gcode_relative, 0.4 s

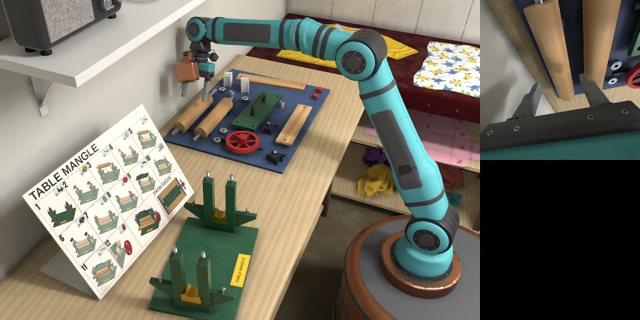R 916 -115 98, 3 33 -94, -100 8 0, 69. Base. Camera 299 1205 934, 25 -75 -61, -94 -33 1

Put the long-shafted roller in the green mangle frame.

G91 G1 X-0.2 Y-0.1 Z-41.4
